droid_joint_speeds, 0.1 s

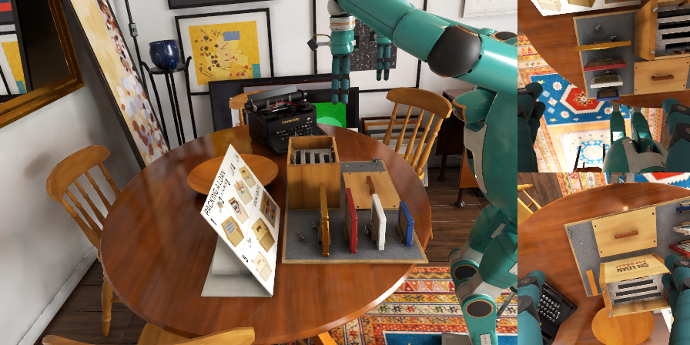R joints 99 64 -52 106 110 -110 -21, 400 -181 426, 0 0 -100, 0 100 0, 126, tips 0 -75 146, 12 74 147, -12 74 147. L joints 111 58 -66 73 -75 112 -46, 510 216 471, 0 0 -100, 0 -100 0, 126, tips 0 75 145, 12 -74 147, -12 -74 147. Torso joints 480. Base. Camera 450 1202 736, 26 -86 -44, -96 -25 -9

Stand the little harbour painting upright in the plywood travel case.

[0.01, 0.00, 0.00, 0.01, 0.01, 0.00, 0.01, 0.00, 0.000, 0.000, 0.000, 0.000, 0.000, 0.000, 0.000, 0.000, 0.000, 0.00, 0.01, 0.00, 0.02, 0.01, 0.00, 0.01, 0.00, 0.000, 0.000, 0.000, 0.000, 0.000, 0.000, 0.000, 0.000, 0.000, 0.000, 0.027, -0.130, 0.14]
